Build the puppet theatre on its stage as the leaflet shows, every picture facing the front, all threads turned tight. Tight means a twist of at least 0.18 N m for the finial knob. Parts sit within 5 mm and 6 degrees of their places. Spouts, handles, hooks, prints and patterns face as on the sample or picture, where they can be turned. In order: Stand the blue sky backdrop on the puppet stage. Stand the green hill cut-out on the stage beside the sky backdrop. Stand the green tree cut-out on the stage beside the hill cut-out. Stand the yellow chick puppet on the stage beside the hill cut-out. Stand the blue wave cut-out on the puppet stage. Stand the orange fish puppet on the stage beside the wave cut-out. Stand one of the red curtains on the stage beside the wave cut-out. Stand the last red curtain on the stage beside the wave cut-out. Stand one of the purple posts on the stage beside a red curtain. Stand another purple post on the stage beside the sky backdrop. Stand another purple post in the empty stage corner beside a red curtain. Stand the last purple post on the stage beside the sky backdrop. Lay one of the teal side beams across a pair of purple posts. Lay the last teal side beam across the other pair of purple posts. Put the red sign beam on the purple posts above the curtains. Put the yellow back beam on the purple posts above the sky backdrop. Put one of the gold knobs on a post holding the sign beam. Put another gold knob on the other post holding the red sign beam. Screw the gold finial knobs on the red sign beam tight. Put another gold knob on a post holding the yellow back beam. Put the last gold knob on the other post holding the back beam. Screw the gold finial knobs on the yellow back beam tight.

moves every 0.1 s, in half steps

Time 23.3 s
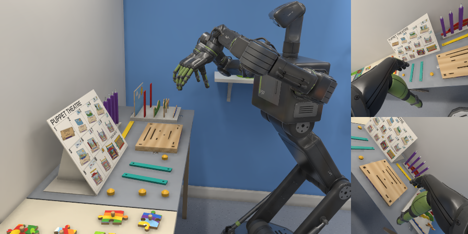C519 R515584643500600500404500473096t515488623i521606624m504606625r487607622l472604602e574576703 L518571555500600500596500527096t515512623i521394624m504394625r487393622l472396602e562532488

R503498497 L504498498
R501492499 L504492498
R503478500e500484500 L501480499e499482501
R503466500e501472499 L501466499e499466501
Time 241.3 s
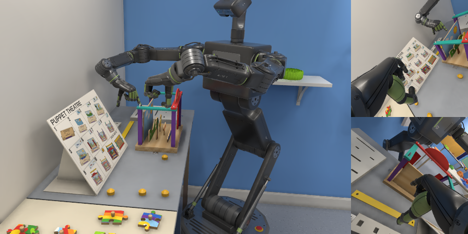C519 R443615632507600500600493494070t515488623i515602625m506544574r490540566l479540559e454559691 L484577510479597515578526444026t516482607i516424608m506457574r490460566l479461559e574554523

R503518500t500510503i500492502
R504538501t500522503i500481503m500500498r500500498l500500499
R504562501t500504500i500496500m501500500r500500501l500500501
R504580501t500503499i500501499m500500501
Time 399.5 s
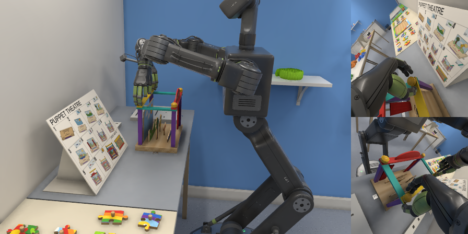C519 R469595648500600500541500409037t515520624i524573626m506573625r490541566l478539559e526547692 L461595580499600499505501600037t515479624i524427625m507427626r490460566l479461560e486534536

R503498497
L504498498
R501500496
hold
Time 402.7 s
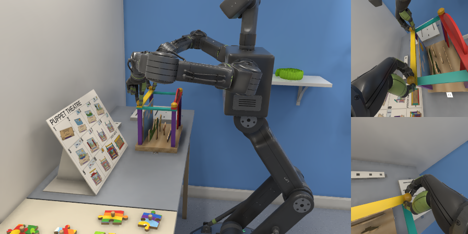C519 R469596648499600500437499578019t515530624i524563625m506564625r490543556l478542551e530538693 L462596580500600500521500402018t515470624i524437625m507435625r490457556l478459551e490541485

R501498499500584500500e439476446 L500500497500584500500e475594528
R500498497499590499500e443452434 L500500497500592500500t500486496m500506498
R501498499500596500500t502515496i499494499m500492497e450436424 L501500499500600500500t500487496i498507498m500505498
R503498500500598500500e457452430 L501500499499598501500
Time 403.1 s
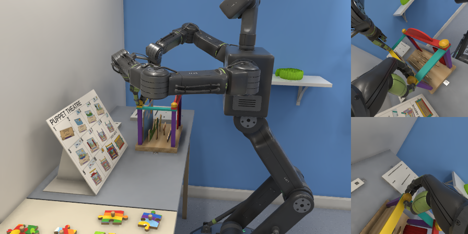C519 R469596648499600501502499600018t515530624i523563625m506564625r490543556l478542551e518529679 L462596580501600500452500412019t515470624i524437625m507435625r490457556l478459551e485555495

R503498500500590500500i499493498e467472444 L503500500499590501500t500488497
R501498499500570500500 L503498500499572501500i499507498
R501498499500536500500t502514496i499494498 L503498500500538500500
hold
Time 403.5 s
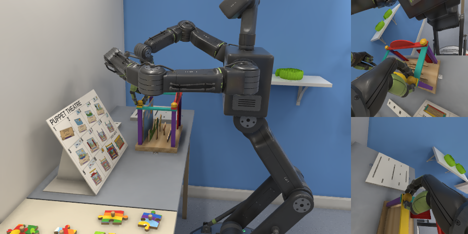C519 R469596648500600501543499590018t514530624i523563625m506564625r490543556l478542551e513526671 L462596580501600499420501440019t515470624i523437625m507435625r490457556l478459551e482556508

hold
R504498498500496500500t502512497i499495499m500493498 L503498497499496501500t501489497i499506498
R504498498500492500500t501505499i500498500m500497499 L501498499499492501500t500495498i500503499m500502499
R503498500500490500500t500499500i500501500m500501500 L501498499501488501500t500501500i500499500m500499500
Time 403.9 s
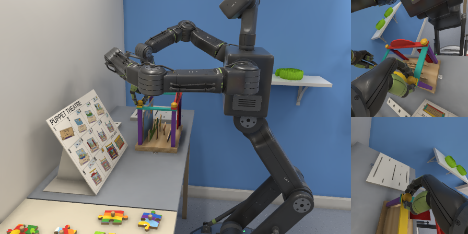C519 R469596648500600501540499592020t515529624i524563625m506564625r490543556l478542551e513525671 L462596580501600499423500436020t514471624i524437625m507435625r490457556l478459551e482555508

R501498499500484500500t499498500i500502500m500503500 L503498500501484501500t500502500i500497500m500497500
R503498497500468500500t499496500i500504500m500505500 L503498500500470500500t500504500i500495500m500496500
R504498498500450500500t500492500i500508500m500508500r500499502l500499501 L501498499500450500500t500508500i500491500m500492500r500502502l500501502
R503496500499428501500m500506500r500498506l501498505e529488528 L503496497500428500500i500493500m500495500r500502506l501502505
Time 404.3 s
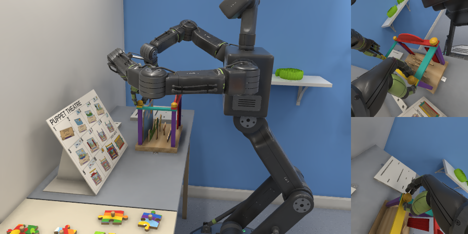C519 R469596648500600501510499599032t514523624i524570625m506571625r490542557l478542552e516525674 L462596580501600499445499416033t514477624i524430625m507428625r490459557l478459552e483556501

R503496500499410501500t501496500r500500505l500499503 L504496498500410500500t501504500r500500505l500501504
R504496498500408500500r500499503l500498505 L504496498501408501500r500500503e523474435
R504498498500412500500r500500502l500499504e551504548 L503498500501412501500r500500502l500500502e524456449
R503498500501418501500r500500502 L503498500501416499500r500500502
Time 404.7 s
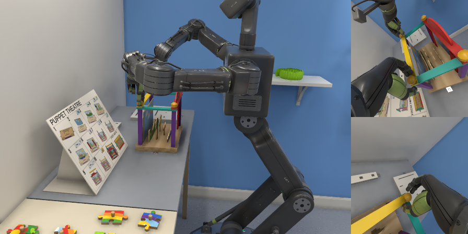C519 R469595648500600500444500583037t515521624i524572625m506573625r490541562l478539558e526524684 L462596580500600499511499401037t515479624i524427625m507427625r490459562l478460556e488550487

R503498500501422501500r500500502 L503496500501420499500r500500502
R501500499500424500500r500500502l501500501 L501498501501422499500r500500502l501500502e510452495
R501498499500424500500r500500502e561550554 L501498501501422501500r500500502
R503498500500426500500m501500500r500500502 L503498500500426500500r500500502
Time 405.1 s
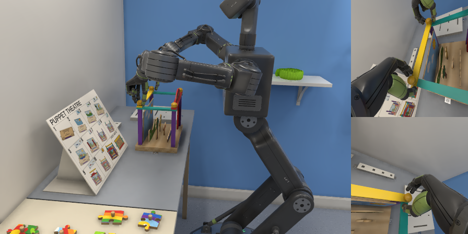C519 R469595648500600501408499539037t515521624i524572625m506573625r490541564l479539559e539531696 L462596580500600500564500423037t515479624i524427625m507427625r490459565l478460558e490540485

R503498503500426500500l500500501 L503498500501424499500l500500501e492470533
R503498500500420500500r500499501 L501498499500418500500r500501501
R501498499500418500500r500499501 L500496500500418500500
R501498499499422501500e528518511 L500498500500420500500
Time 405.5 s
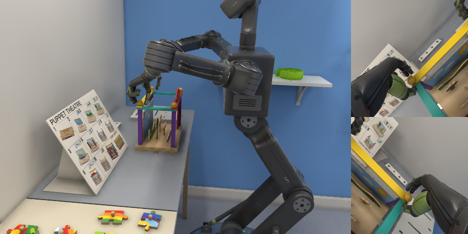C519 R470596648500600500402500480037t515521624i524572625m507573625r490540566l479539560e551539702 L462596580500600501596500473037t515479624i524427625m507427625r490460566l478460559e488534495

R501496499499426501500 L501498499500424500500
R501496499500426500500e502518504 L503498497500426500500
R501498499501424501500e487534502 L503498497500424500500
R501498499501422501500e474540499 L501498499500422500500
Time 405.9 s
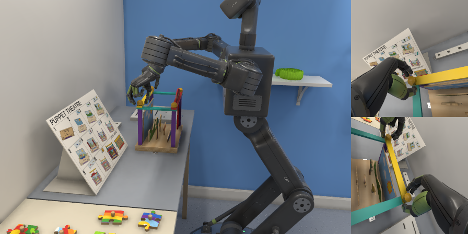C519 R469596648500600500428500430037t515521624i524572625m507573625r490540566l479539560e552544704 L462596580499600500595501530037t515479624i524427625m507427625r490460566l478460559e485532510

R503498500500416500500e457534491 L503498500501416499500e496500577
R503498497500406500500 L503500500501408499500e505486582
R501498496500400500500 L501500499500404500500e517466587
R501496496501400501500 L500498497500402500500e519472581
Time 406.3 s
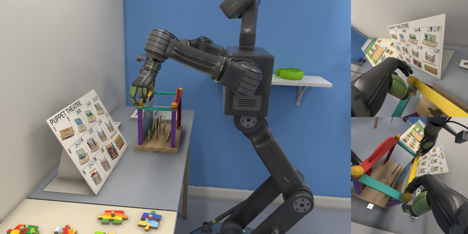C519 R469596648501600500491500400037t515521624i524572625m507573625r490540566l479539560e540548700 L462596580499600500553500585037t515479624i524427625m507427625r490460566l478460559e486529527

R504496496501406501500 L500494497500408500500e501524554
R503498497500418500500 L503496497500420500500e488556535
R501498496500446500500 L502500494500448500500
L503500497500478500500
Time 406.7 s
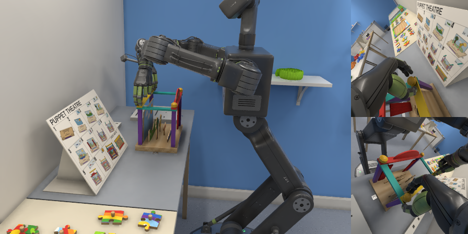C519 R469596648500600500541500409037t515521624i524572625m507573625r490540566l479539560e527548692 L461596580499600500505501600037t515479624i524427625m507427625r490460566l478460559e486534536

L504498498
hold
hold
hold
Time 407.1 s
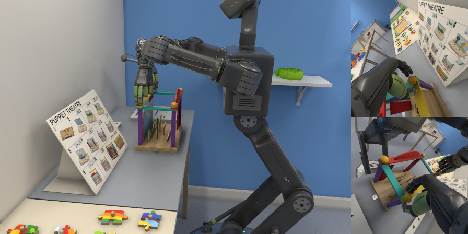C519 R470596648500600500541500409037t515521624i524572625m507573625r490540566l479539560e526548692 L462595581499600499505501600037t515479624i524427625m507427625r490460566l478460559e486535536

hold
R500498497 L500500497
R500498497
L503498497
hold
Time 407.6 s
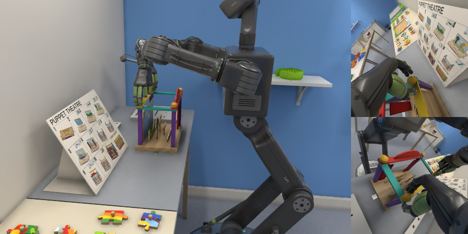C519 R469596648500600500541500409037t515521624i524572625m507573625r490540566l479539560e526548692 L461596580499600499505501600037t515479624i524427625m507427625r490460566l478460559e486535536

hold
Rt500508500i500492500m500492500 Lt500493500i500508500m500508500
Rt500503500i500499500m500499500 L503498497t500498500i500501500m499501500
R504498498t500501500i500499500m500499500 Li500501500m499501500
Rt500504500i500495500m500495500 Lt500497500i500505500m500505500
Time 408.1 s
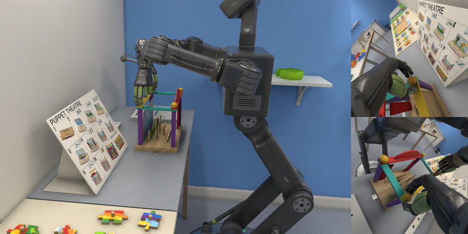C519 R469596648500600500541500409031t515524624i524570625m507570625r490540566l479539560e526548692 L462596580499600499505501600031t515476624i524430625m506430625r490460566l478460559e486535536

Rt500504500i500495500m500495500 Li500504500m500505500
Rt500504500i500495500m500495500 Li500505500m500505500
Ri500499500 Lt500496500i500503500m500503500
Rt500508498i499496499m499496498r500500498l500500498
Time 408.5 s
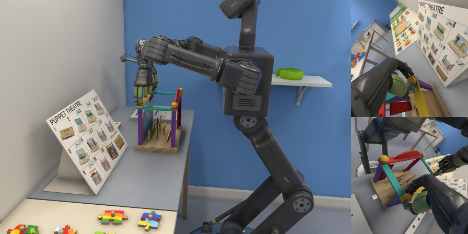C519 R469596648500600500541500409022t515528625i524564625m507565626r490540566l479539560e526548692 L462596580499600499505501600022t515473624i524436625m506435625r490460566l478460559e486535536

Rt501514496i499494498m499493497r500500497 Lm500502499
Rt501516495i499493498m499493497r500500497l501500497 Lt500491498i499504499m500504498r500500498l501500498
Rt501516495i499492498m500492497r500500497 Lt501485496i499506498m500507497r500500497
Rr500500497l501501497 Lt501485495i499506498l501499497
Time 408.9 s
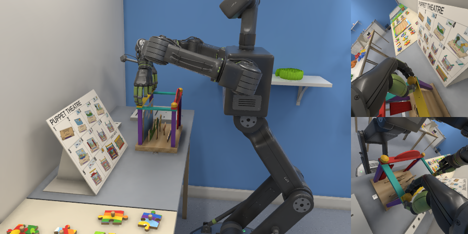C519 R469596648500600500541500409018t515530624i523563625m506564625r490540563l479539557e526548692 L462596580499600499505501600019t515471624i523437625m506436625r490460564l479460558e486535536

Rr500500497 Lt501485496i499508498m499509497r500500497
Rr500500497l500500498 Lt501486496r500500497l501500498
Ri499493498r500500497l500500498 L503498497i499507498l500500498
Lt501487496i499506498m500508497r500500497l500500498
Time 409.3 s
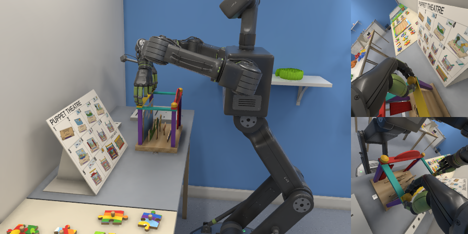C519 R469596648500600500541500409018t515530624i523562625m506564625r490540559l479540554e526548692 L462596580499600499505501600018t515470624i524438625m506437625r490460561l479460555e486535536

R503496497500506500500t501515496r500501498l500501498 L503498497500508500500t500489497i499505499m500507498l500500498
R503496497500528500500 L503500497500528500500t500490497i499504499m500506498r500499497l500499498
R503498497500554500500 L503500497501552501500l500499498e505472483
R501498499501578501500t501514496i499494498m499493498r499501499l500501499 L504500498501578501500t500491498m500505498r500499498l500499498
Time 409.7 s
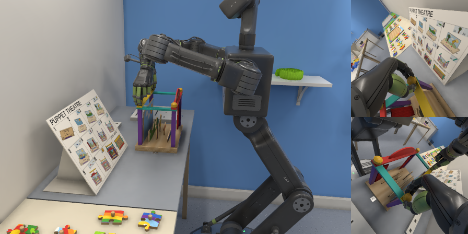C519 R469596648500600500520500402018t515530624i524562625m506564625r491541557l479541552e531548695 L461596580499600500526500597019t516471624i523438625m506437625r490459558l478459552e486532533

R501498499500594500500t501513496i499495498m499494498 L503500497500596500500i500504499r500499499e503470452
R501498496500602500500t501512497r500501499l500501499 L503500497500602500500r500499499
R501498496500598500500r500502499 L501500496500598500500r500499499
R500498497499592501500 L501500496500592500500e504490429
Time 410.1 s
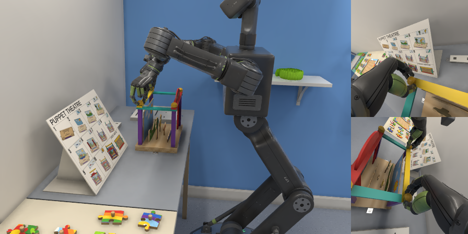C519 R469596648500600501449501414019t514530624i523562625m506564625r490542556l478542551e546548702 L462596580499600501585500553019t516471624i524438625m506437625r490458556l478458551e487526520

R500498497499586501500t502513496 L501500496500584500500
R503498497500582500500t502514496m500493498e520490504 L503500497500580500500t499491498i499503499r499499499
R500498497500580500500 L500500497500578500500m500504499
R500498497500580500500m500493497 L501500496500578500500t498492498
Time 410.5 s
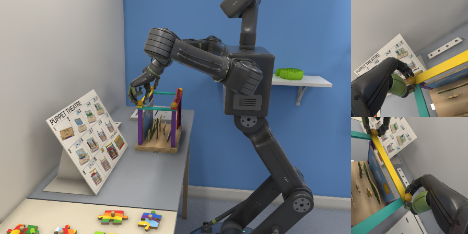C519 R469596648500600501408500460018t514530624i523562625m506564625r490543556l478542551e552547704 L462596580500600500600500492019t516471624i523438625m506437625r490457556l478458551e488527503

R501498499500582500500 L501500496500582500500e514520430
R501498499500588500500t502513496 L500502497501584499500
R501498499500586500500 L500500494501582499500
R500498497500578500500 L500500494500576500500e510520458
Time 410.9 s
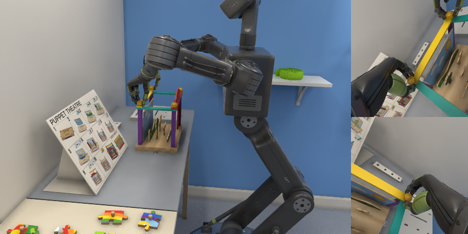C519 R469596648500600500402499522018t514530624i523562625m506564625r490543556l478542551e544544701 L462596580500600500576500435019t516471624i523437625m506437626r489457556l478458551e491532489

R500498497500574500500t502514496i499494499 L498500496500572500500
R501498499500572500500t502515495i499493498m500492497 L500500497501570499500
R501498499500572500500e438478459 L500500497501570499500e489558488
R501498499500572500500t502515496 L497500497501572499500e480586504
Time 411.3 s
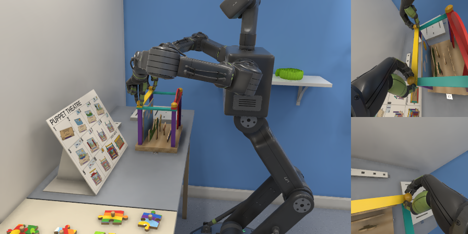C519 R469596648499600500429499570018t515530624i524562625m506564625r490543556l478542551e530540694 L462596580500600500531500405019t516471624i523437625m506437626r489457556l478458551e491539485

R501498496500580500500t502514496i499494498e439474449 L498500496499580499500e476598521
R501498496499590499500e439454436 L500500497500590500500
R501498499500594497500e449436428 L500502497500596500500
R501498499500598500500e456440426 L500502497500598500500
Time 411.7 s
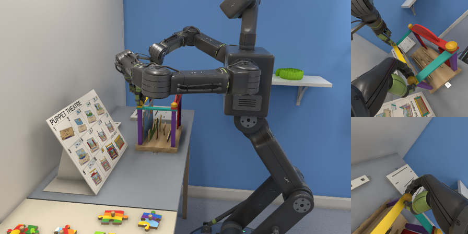C519 R469596648500600500487500599018t515530624i524562625m506564625r490543556l478542551e518531680 L462596580500600500466500406019t516471624i523437625m506436626r489457556l478458551e486554493

R501498499500592500500e466456436 L500500497499592499500
R501498499500578500500e474478453 L501500499499580499500
R501496499500548500500 L501500499499548499500t498492498m500506498
L501500499497518500500
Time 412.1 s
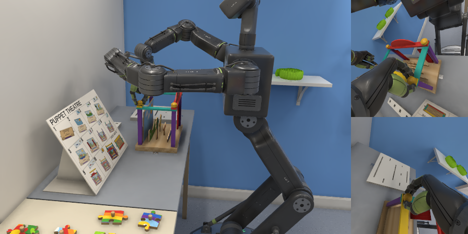C519 R469596648500600501542499591018t515530624i524562625m506564625r490543556l478542551e513525670 L462596580501600500421501438019t516471624i523437625m506436626r489457556l478458551e482555508

R504498498500502500500 L503500497499504501500
hold
Rt502512497i499495499m500494498 Lt499493498i500503499m500505498
R503498497500496500500t501504499i500498499m500498499 L501500499497496500500t500497500i500501500m500502500
